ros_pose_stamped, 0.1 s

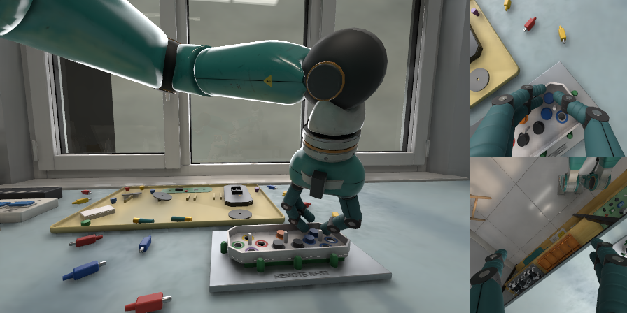R 347 -270 237, 0 0 -100, 0 100 0, 126, tips 0 -75 146, 12 74 147, -12 74 147. L 485 109 39, 47 15 -87, 2 -99 -15, 13, tips 0 16 145, 12 -12 145, -12 -16 147. Base. Head 34 6. Camera 163 52 180, 82 56 -10, 56 -83 0
right_pose: {position: {x: 0.3465, y: -0.2699, z: 0.2369}, orientation: {x: 0.000, y: 1.000, z: 0.000, w: 0.001}}
right_gripper: {position: 0.1261}
right_thumb: {thumb_x: 0.0000, thumb_y: -0.0749, thumb_z: 0.1456}
right_index: {index_x: 0.0115, index_y: 0.0736, index_z: 0.1467}
right_middle: {middle_x: -0.0115, middle_y: 0.0736, middle_z: 0.1467}
left_pose: {position: {x: 0.4854, y: 0.1090, z: 0.0390}, orientation: {x: -0.967, y: 0.007, z: -0.242, w: 0.077}}
left_gripper: {position: 0.0126}
left_thumb: {thumb_x: 0.0000, thumb_y: 0.0157, thumb_z: 0.1448}
left_index: {index_x: 0.0115, index_y: -0.0120, index_z: 0.1448}
left_middle: {middle_x: -0.0115, middle_y: -0.0160, middle_z: 0.1466}
base: {forward: 0.0000, left: 0.0000, turn_left: 0.000}
head: {pan: 0.598, tilt: 0.099}

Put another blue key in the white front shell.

right_pose: {position: {x: 0.3466, y: -0.2698, z: 0.2369}, orientation: {x: 0.000, y: 1.000, z: 0.000, w: 0.001}}
left_pose: {position: {x: 0.4862, y: 0.1096, z: 0.0465}, orientation: {x: -0.967, y: 0.006, z: -0.242, w: 0.077}}
left_gripper: {position: 0.0148}
left_thumb: {thumb_x: 0.0000, thumb_y: 0.0156, thumb_z: 0.1449}
left_index: {index_x: 0.0115, index_y: -0.0170, index_z: 0.1468}
left_middle: {middle_x: -0.0115, middle_y: -0.0162, middle_z: 0.1466}
base: {forward: -0.0001, left: 0.0000, turn_left: 0.000}
